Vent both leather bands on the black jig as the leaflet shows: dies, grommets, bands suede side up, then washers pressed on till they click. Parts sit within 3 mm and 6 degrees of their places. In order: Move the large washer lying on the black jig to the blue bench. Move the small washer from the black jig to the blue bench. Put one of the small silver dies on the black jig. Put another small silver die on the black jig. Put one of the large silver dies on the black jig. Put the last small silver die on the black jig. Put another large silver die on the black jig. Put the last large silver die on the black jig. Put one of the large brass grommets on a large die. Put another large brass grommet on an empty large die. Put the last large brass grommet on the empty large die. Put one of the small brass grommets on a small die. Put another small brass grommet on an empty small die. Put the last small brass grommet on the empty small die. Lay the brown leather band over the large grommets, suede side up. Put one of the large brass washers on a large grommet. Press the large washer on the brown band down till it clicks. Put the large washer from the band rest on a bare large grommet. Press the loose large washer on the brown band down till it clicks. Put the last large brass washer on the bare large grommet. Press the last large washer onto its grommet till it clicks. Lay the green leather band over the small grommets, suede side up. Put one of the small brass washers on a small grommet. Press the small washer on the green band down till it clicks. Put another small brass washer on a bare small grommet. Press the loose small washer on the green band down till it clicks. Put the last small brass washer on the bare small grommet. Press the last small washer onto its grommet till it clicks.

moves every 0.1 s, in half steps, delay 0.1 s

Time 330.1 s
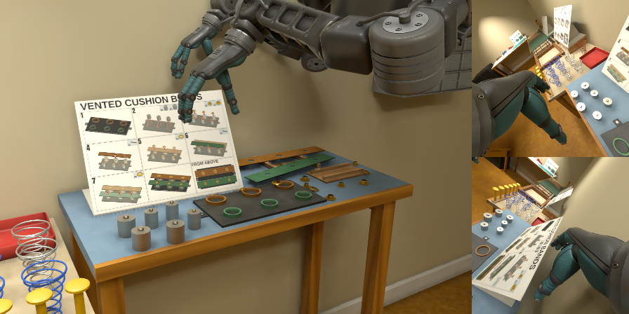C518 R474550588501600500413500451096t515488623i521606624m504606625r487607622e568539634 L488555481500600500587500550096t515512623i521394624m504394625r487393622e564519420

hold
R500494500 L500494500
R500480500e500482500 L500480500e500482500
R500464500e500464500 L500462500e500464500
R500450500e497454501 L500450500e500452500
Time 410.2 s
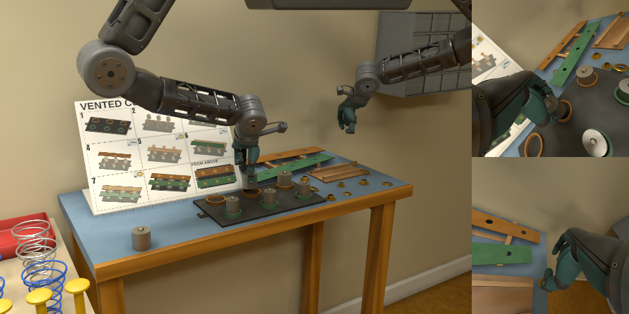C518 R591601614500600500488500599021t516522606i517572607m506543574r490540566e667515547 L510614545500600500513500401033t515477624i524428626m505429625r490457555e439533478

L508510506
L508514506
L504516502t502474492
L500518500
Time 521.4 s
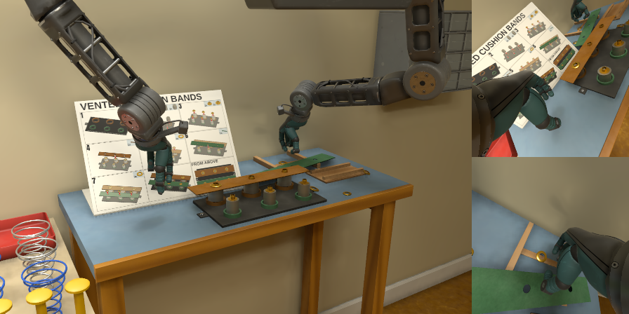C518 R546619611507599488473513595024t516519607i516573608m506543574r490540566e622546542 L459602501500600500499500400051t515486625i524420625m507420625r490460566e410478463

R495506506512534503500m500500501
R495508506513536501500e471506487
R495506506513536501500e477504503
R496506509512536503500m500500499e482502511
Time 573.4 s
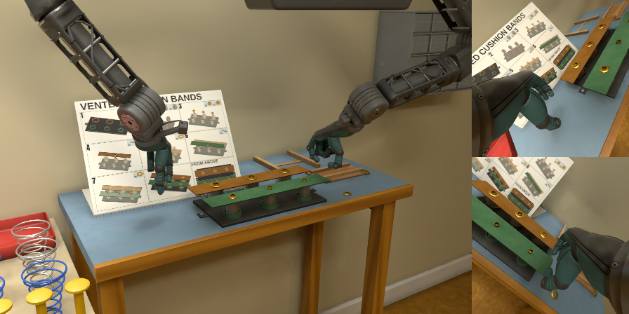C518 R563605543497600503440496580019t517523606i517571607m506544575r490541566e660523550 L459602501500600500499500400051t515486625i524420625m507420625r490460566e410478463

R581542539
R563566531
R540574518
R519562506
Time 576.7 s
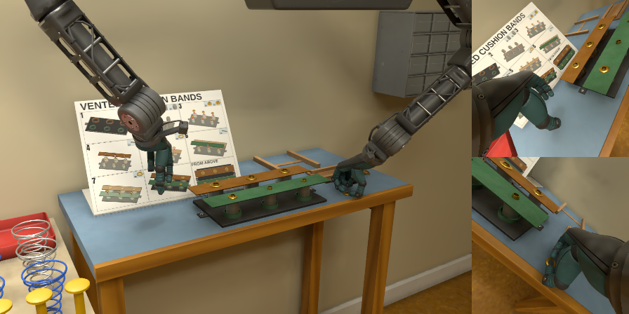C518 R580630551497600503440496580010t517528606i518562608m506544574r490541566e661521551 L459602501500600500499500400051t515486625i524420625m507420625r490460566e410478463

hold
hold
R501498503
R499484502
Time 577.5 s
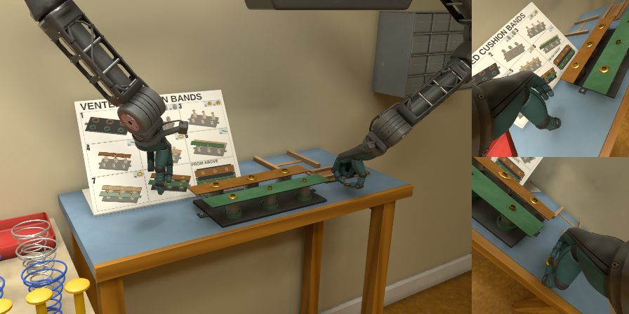C518 R579622551497600503440496580010t517528606i518563607m506544571r490541563e663518552 L459602501500600500499500400051t515486625i524420625m507420625r490460566e410478463

R440432473
R417456465
R405478462e447562481
R399492461e434572477
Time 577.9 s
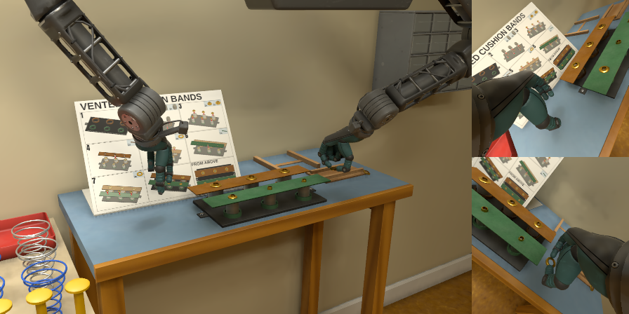C518 R563609544498600503440496580010t517528606i518562607m506544570r490541562e659524550 L459602501500600500499500400051t515486625i524420625m507420625r490460566e410478463

R399498461e426570473
R400500459
R400500459500498500500i500499500
R402504460
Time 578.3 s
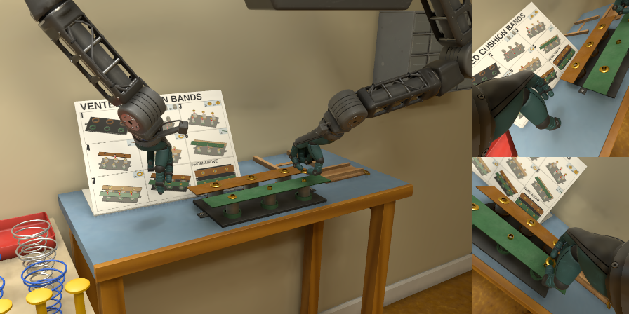C518 R545609537498600503440497580010t517528606i518562607m506544570r490541562e647534546 L459602501500600500499500400051t515486625i524420625m507420625r490460566e410478463

R408506465t500501500e415544468
R431510473i500498500e432530480
R456514485
R482512492
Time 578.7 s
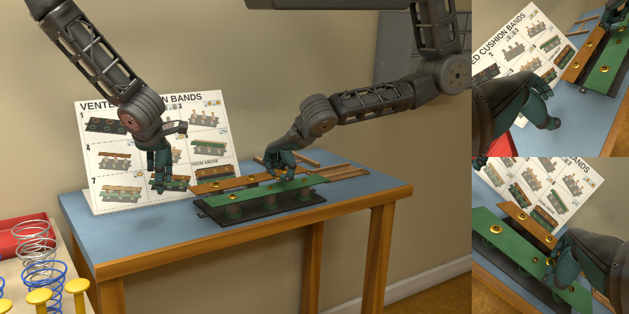C518 R528611530498600503440497580010t517528606i518562608m506543570r490541562e629544538 L459602501500600500499500400051t515486625i524420625m507420625r490460566e410478463

R493506497
Rt500501499
R500500500
hold
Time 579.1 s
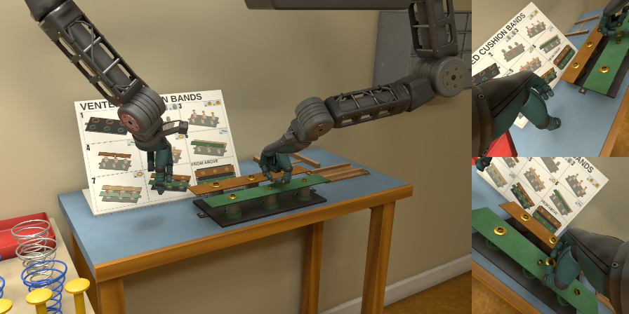C518 R527612529498600502440497580010t517528606i518562608m506543570r490541562e628545538 L459602501500600500499500400051t515486625i524420625m507420625r490460566e410478463

hold
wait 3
R492504494
R486508487
R483510484
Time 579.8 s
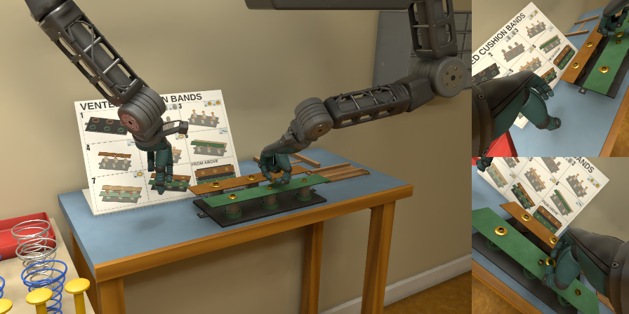C518 R525613528498600502440497580010t517528606i518562608m506543570r490541562e627545537 L459602501500600500499500400051t515486625i524420625m507420625r490460566e410478463

R486508487
R492510494
R496510498
R500512500
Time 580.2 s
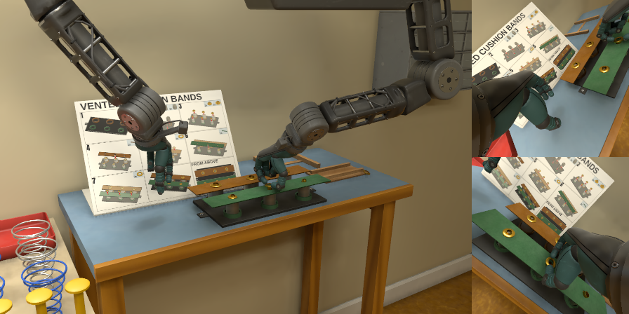C518 R523614526498600502440497580010t517528606i518562608m506543570r490541562e625546536 L459602501500600500499500400051t515486625i524420625m507420625r490460566e410478463

R500510500
R500506500
hold
hold
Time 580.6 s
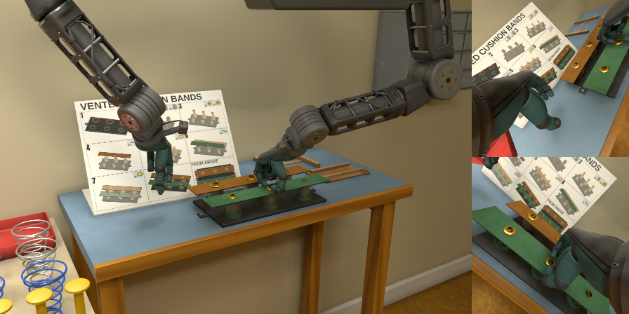C518 R524616526498600502440497580010t517528606i518562608m506543570r490541562e624546535 L459602501500600500499500400051t515486625i524420625m507420625r490460566e410478463

Ri500499500
Rt499500500i500499500
Rt500498500i500502500
Rt500495501i500504500
Rt500497500i499506500m500500501r500500501
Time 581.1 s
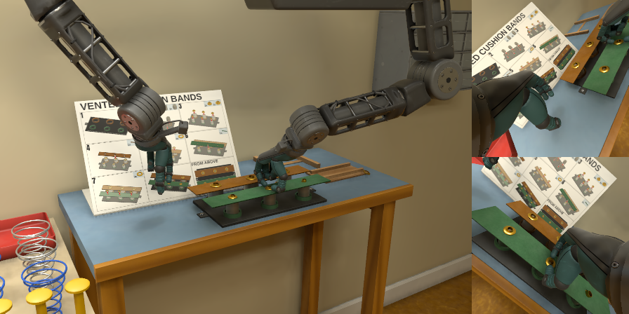C518 R524616526498600502440497580013t517526606i518564608m506543570r490541562e624546535 L459602501500600500499500400051t515486625i524420625m507420625r490460566e410478463

Rt500499500m500500502r500500502
Rt500501500m500500503r500500503
Ri500500499
R500496500
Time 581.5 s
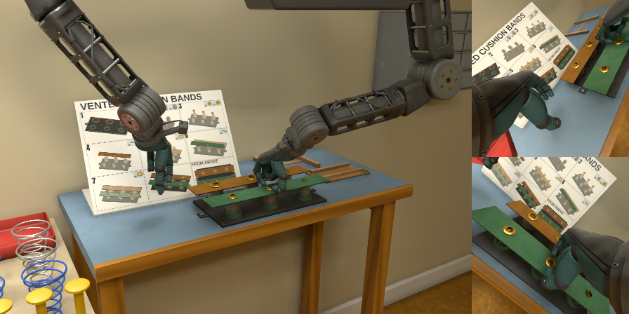C518 R524616526498600502440497580016t517525607i517569608m506543573r490540565e624546535 L459602501500600500499500400051t515486625i524420625m507420625r490460566e410478463

R502488501m500500501r500500501
R504488502t501505500i501495500
hold
Ri500495500
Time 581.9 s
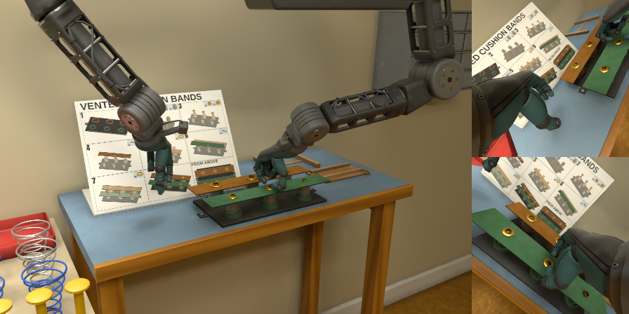C518 R524614527498600502440497580010t518529607i518564608m506543574r490540566e625546535 L459602501500600500499500400051t515486625i524420625m507420625r490460566e410478463

R500500500t500502500i500496500
hold
Rt500502500
Rt500499499i500498499
Rt500502498i501496498m500500499r500500498
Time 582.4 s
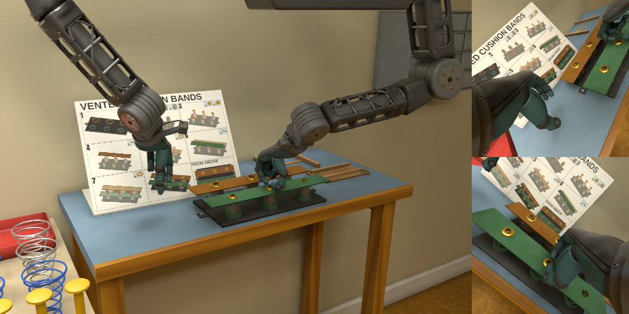C518 R524614527498600502440497580005t518532606i518561608m506543574r490540566e625546535 L459602501500600500499500400051t515486625i524420625m507420625r490460566e410478463

R500504500t500500499i500499500m500501500r500499500
R500510500t500503499i500498499m500500499r500500499
R500514500t500501501i499502501m500500501r500500501
R501514498
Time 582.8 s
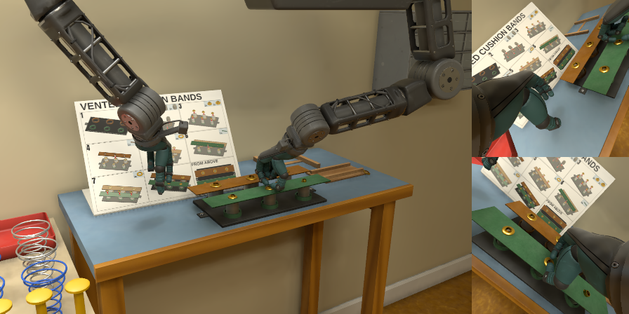C518 R524616527498600502440497580003t518533605i518559607m506544573r490540565e625546535 L459602501500600500499500400051t515486625i524420625m507420625r490460566e410478463

R503514497
R503518497t500499502i499502502
R505520498501500498500i499502503
Ri499503503
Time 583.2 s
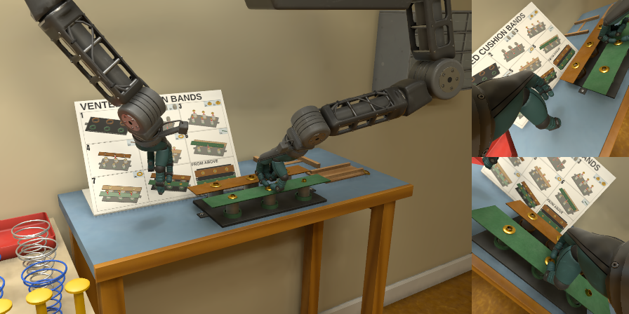C518 R524616526497600502440496580002t517535604i518560606m506543574r490540566e625546535 L459602502500600500499500400051t515486625i524420625m507420625r490460566e410478463

Rt501497504
Ri499503504
hold
R503514499t501493505i498507504
R503508499t501492505i498508504e497500507
R504496500t501485505i498517504
R504478500500502500500t501483505i498518503
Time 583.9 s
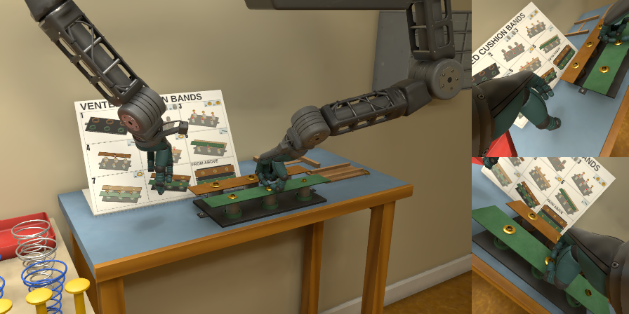C518 R524616526498600503440496580006t517533606i517564609m506543574r490540566e625546536 L459602502500600500499500400051t515486625i524420625m507420625r490460566e410479463

R518462508499508502500t501484503i500505499
R539452526499518506500t499497498i500497498
R563460546500526511500t499504497i501494498
R580476556499530513500t499506497i500497499e577466519
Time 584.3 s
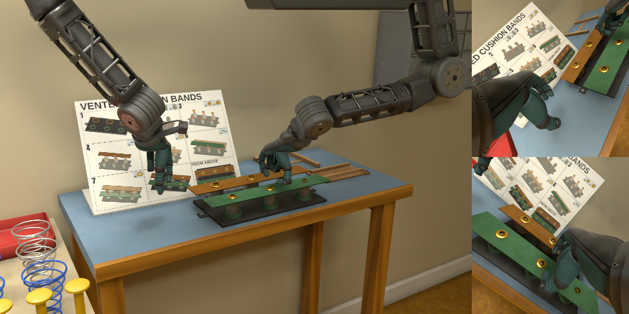C518 R528609529496600502445496583027t518517609i517574609m506543574r490540566e630544536 L459602501500600500499500400051t515486625i524420625m507420625r490460566e410478463

R588490564499530513500t500504499e578460526
R590496567499532513500e577456524
R592500563499532513500t500501500e572452519
R592502563499532513500e568448520
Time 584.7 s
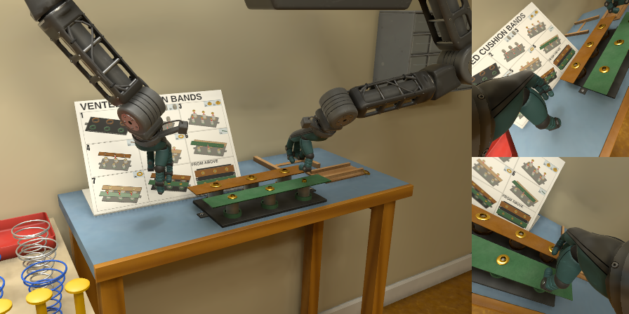C518 R545606542487599503465493593019t517523607i517571608m506543574r490540566e646536540 L459602502500600500499500400051t515486625i524420625m507420625r490460566e410478463

R591502565499530513500e563446522
R589500564498530510500e556444521
R591500565498530510500e552444521
R589500564499532513500e547442521
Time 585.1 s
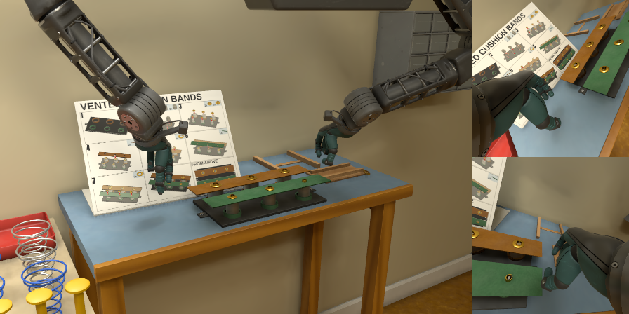C518 R564606555480598505487492599019t517523607i517571608m506543574r490540566e659525545 L459602501500600500499500400051t515486625i524420625m507420625r490460566e410478463

R592502563499532513500
R590500563499532513500
R591502565500530511500
R591502565500530511500
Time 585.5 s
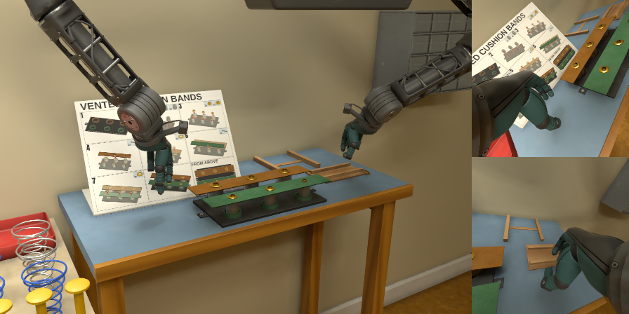C518 R582606569473596509510493599019t517523607i517571608m506543574r490540566e669512550 L459602501500600500499500400051t515486625i524420625m507420625r490460566e410478463

R589508564500532511500
R588518562497532512500
R575540552497530512500
R560566542500530511500e489522500
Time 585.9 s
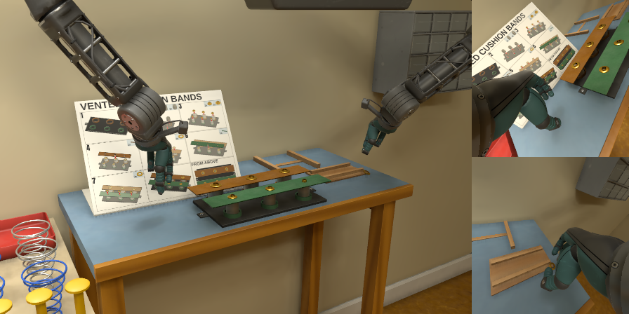C518 R600608583467593515532496595019t517523607i517571608m506543574r490540566e674502553 L459602501500600500499500400051t515486625i524420625m507420625r490460566e410478463

R535576525500526511500
R517562512499520506500
R505540502498512504500
R502520501
